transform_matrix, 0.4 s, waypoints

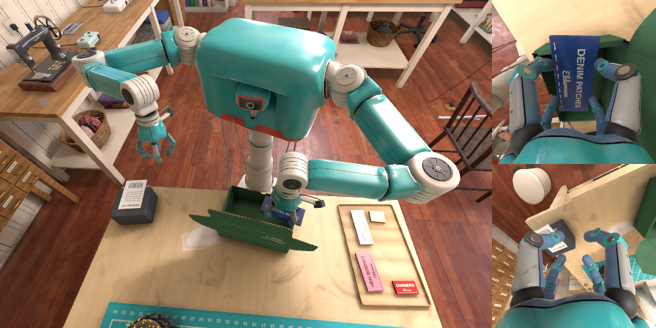R 403 -186 1124, 17 0 -98, 69 71 12, 43, tips 0 -28 123, 28 0 123, 0 28 123, -28 0 123. L 369 231 1035, -1 0 -100, 65 76 -1, 77, tips 0 45 123, 44 0 123, 0 -45 123, -44 0 123. Base. Camera 674 272 1683, -52 -27 -81, -44 90 -2
right matrix: -0.699 0.694 0.173 0.403 0.704 0.710 -0.003 -0.186 -0.125 0.120 -0.985 1.124; gripper: 0.043; thumb: 0.000 -0.028 0.123; index: 0.028 0.000 0.123; middle: 0.000 0.028 0.123; ring: -0.028 0.000 0.123
left matrix: -0.757 0.653 -0.013 0.369 0.653 0.757 -0.004 0.231 0.008 -0.011 -1.000 1.035; gripper: 0.077; thumb: 0.000 0.045 0.123; index: 0.044 0.000 0.123; middle: 0.000 -0.045 0.123; ring: -0.044 0.000 0.123
base: 0.000 0.000 0.000

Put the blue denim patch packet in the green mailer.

right gripper: 0.042; thumb: 0.000 -0.027 0.123; middle: 0.000 0.029 0.123
left matrix: -0.835 0.550 -0.010 0.383 0.550 0.835 0.004 0.168 0.010 -0.002 -1.000 1.000; gripper: 0.063; thumb: 0.000 0.033 0.121; index: 0.024 0.002 0.120; middle: 0.000 -0.025 0.120; ring: -0.023 0.002 0.119
base: 0.000 0.000 -0.001
